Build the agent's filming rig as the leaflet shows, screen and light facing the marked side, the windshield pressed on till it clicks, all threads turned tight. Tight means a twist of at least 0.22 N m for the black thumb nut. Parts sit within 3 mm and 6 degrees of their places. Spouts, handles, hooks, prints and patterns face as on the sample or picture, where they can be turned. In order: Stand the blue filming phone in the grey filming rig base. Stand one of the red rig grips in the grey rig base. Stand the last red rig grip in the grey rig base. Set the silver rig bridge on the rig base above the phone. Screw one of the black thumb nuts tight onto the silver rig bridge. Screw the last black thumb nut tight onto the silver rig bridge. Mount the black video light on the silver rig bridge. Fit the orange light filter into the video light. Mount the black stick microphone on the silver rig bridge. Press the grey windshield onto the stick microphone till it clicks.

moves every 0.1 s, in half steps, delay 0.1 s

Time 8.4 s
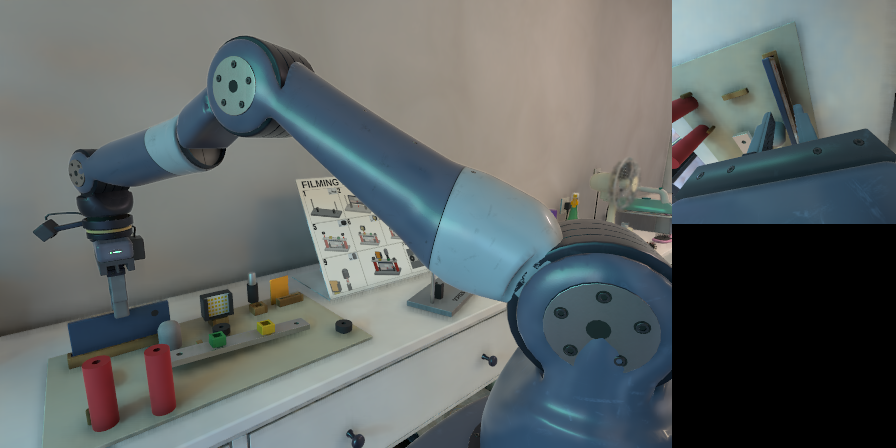C512 R410569395500600499441500581030e482485358

R504522499
R503510500500500500500
hold
hold
R503496500500500500477
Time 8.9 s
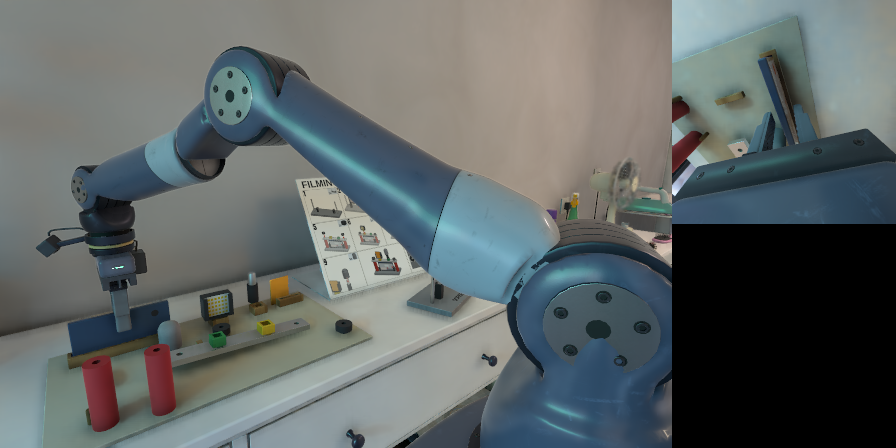C512 R410574395500600499441500581030e481487358

hold
hold
hold
hold
hold
R501498499500500500497
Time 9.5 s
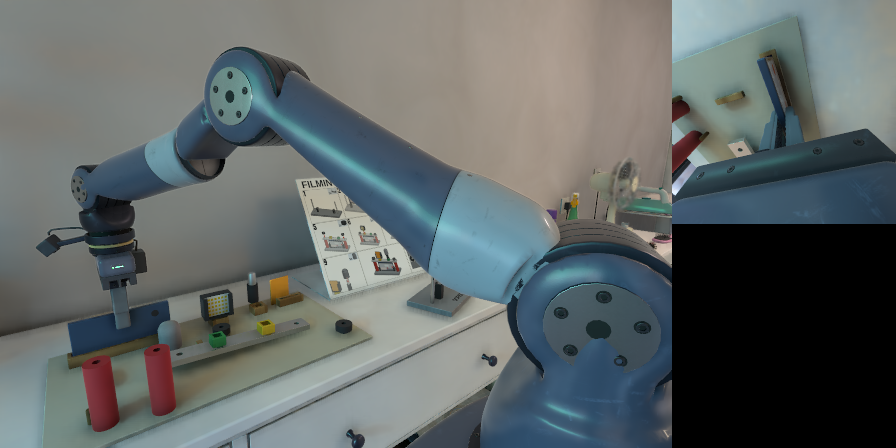C512 R410574395500600499441501581008e481487358

hold
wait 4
R503480500
R503460500
R504438499501506501500
R506422500500512500500
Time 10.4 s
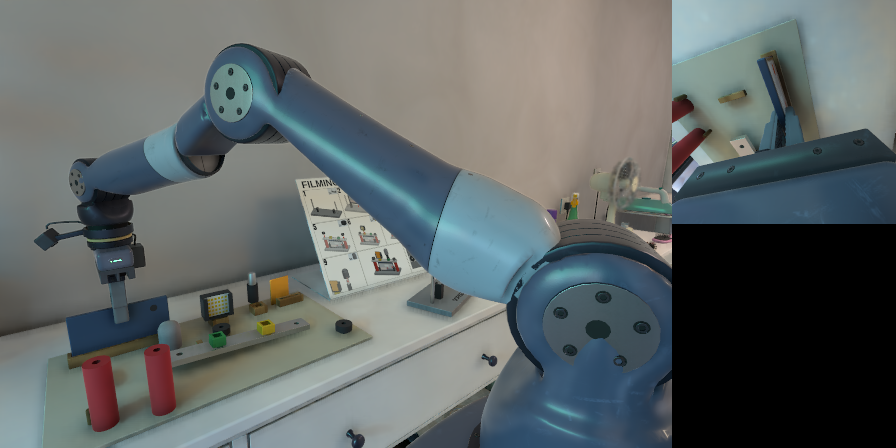C512 R410570395500600499441501581008e482486358

R506404500500518500500
R507392502500524500500
R510386502500528500500
R515388505500530500500
R521390508500530500500
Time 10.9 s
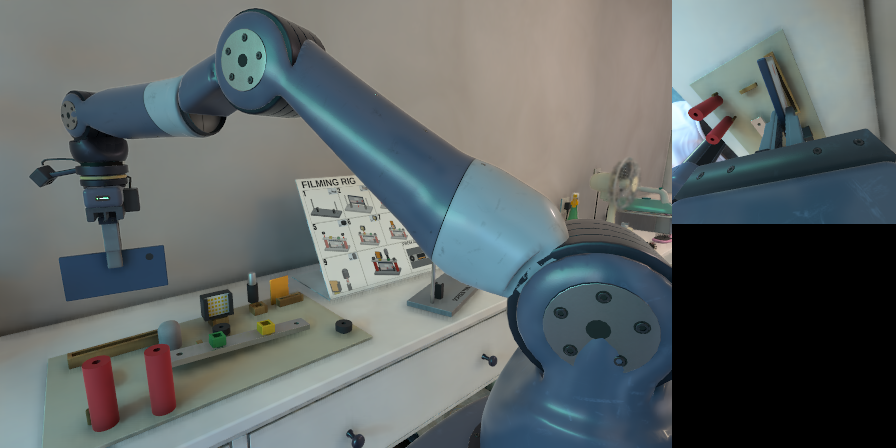C512 R411541396500600500460500592008e486477356

R528392510500530500500
R543398514500532500500
R560412521500534500500
R582442530500536500500
R598474538499536499500
